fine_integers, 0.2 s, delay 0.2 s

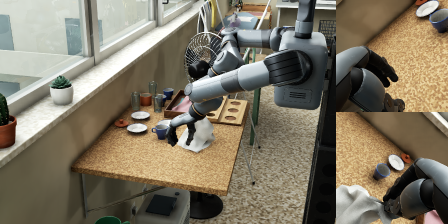R 430 69 158, -1 2 -100, 100 7 -1, 0, tips 16 41 124, 24 52 125, 6 52 125, -13 48 121. L 442 295 102, 1 -3 -100, -100 3 -1, 32, tips 17 -22 124, 26 -70 125, 6 -71 125, -15 -71 121. Base. Camera 91 1618 794, 27 -88 -39, -96 -29 0
43017,6856,15805,-21310,-22816,-116,0,1554,4095,12384,2390,5204,12542,560,5201,12465,-1261,4760,12099,44193,29543,10164,21763,-22459,452,3194,1692,-2232,12365,2565,-7039,12485,560,-7115,12463,-1469,-7062,12123,0,0,0

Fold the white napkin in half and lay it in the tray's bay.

44144,3879,12591,-21320,-22806,-117,0,2190,7528,10609,2196,3130,11559,560,4110,11881,-1266,4825,12095,43886,27512,10124,21765,-22455,457,3238,1698,-2232,12374,2574,-7032,12487,560,-7109,12462,-1507,-7076,12127,-1,-1,2
